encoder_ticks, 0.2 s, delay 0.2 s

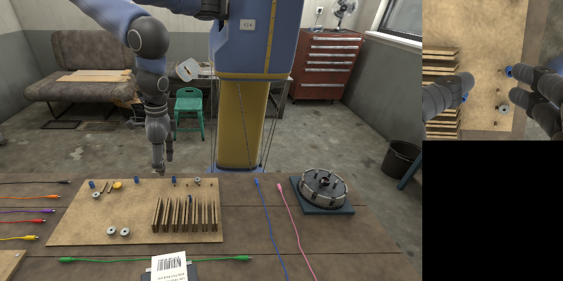R joints 107 50 -120 110 -71 4 -35, 707 -347 130, 0 -1 -100, -100 -5 0, 40, tips 0 -32 176, 15 30 178, -15 30 178. Torso joints 732. Base. Camera 1228 -191 579, -82 -1 -57, -2 100 1
3265,2622,681,3301,1238,2090,1646,40,0,-32,176,15,30,178,-15,30,178,732,0,0,2048

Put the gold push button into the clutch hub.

3266,2706,656,3257,1245,2081,1626,40,0,-32,176,15,30,178,-15,31,178,732,0,0,2048
